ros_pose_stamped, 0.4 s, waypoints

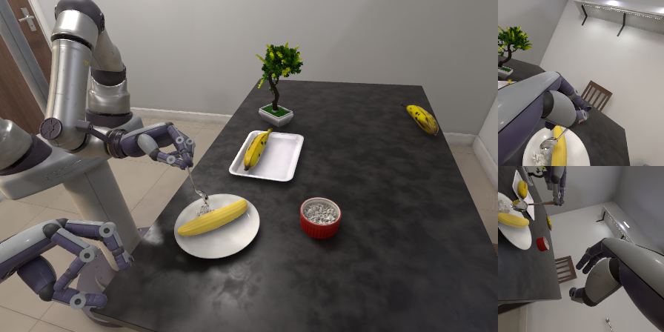R 750 -236 184, 74 35 -58, 3 84 54, 41, tips 16 23 136, 25 80 138, 5 80 138, -11 31 88. L 636 3 190, 95 -10 -30, -19 -94 -28, 0, tips 16 -45 136, 23 -57 138, 5 -58 137, -11 -28 70. Camera 1052 -283 523, -52 61 -59, 79 61 -6
right_pose: {position: {x: 0.7499, y: -0.2362, z: 0.1842}, orientation: {x: 0.126, y: 0.880, z: 0.253, w: 0.382}}
right_gripper: {position: 0.0406}
right_thumb: {thumb_x: 0.0164, thumb_y: 0.0228, thumb_z: 0.1364}
right_index: {index_x: 0.0251, index_y: 0.0800, index_z: 0.1380}
right_middle: {middle_x: 0.0055, middle_y: 0.0798, middle_z: 0.1377}
right_ring: {ring_x: -0.0109, ring_y: 0.0306, ring_z: 0.0878}
left_pose: {position: {x: 0.6359, y: 0.0026, z: 0.1897}, orientation: {x: -0.791, y: 0.162, z: -0.588, w: 0.055}}
left_gripper: {position: 0.0000}
left_thumb: {thumb_x: 0.0164, thumb_y: -0.0454, thumb_z: 0.1361}
left_index: {index_x: 0.0229, index_y: -0.0574, index_z: 0.1381}
left_middle: {middle_x: 0.0055, middle_y: -0.0575, middle_z: 0.1369}
left_ring: {ring_x: -0.0110, ring_y: -0.0279, ring_z: 0.0703}

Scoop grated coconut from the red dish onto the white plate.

right_pose: {position: {x: 0.7502, y: -0.2360, z: 0.1846}, orientation: {x: 0.127, y: 0.879, z: 0.252, w: 0.383}}
right_gripper: {position: 0.0403}
right_thumb: {thumb_x: 0.0165, thumb_y: 0.0223, thumb_z: 0.1363}
right_index: {index_x: 0.0246, index_y: 0.0794, index_z: 0.1379}
right_ring: {ring_x: -0.0108, ring_y: 0.0306, ring_z: 0.0880}
left_pose: {position: {x: 0.6435, y: 0.0058, z: 0.2181}, orientation: {x: -0.790, y: 0.166, z: -0.588, w: 0.057}}
left_thumb: {thumb_x: 0.0205, thumb_y: -0.0746, thumb_z: 0.1221}
left_index: {index_x: 0.0209, index_y: -0.0354, index_z: 0.1271}
left_middle: {middle_x: 0.0055, middle_y: -0.0448, middle_z: 0.1297}
left_ring: {ring_x: -0.0110, ring_y: -0.0280, ring_z: 0.0700}
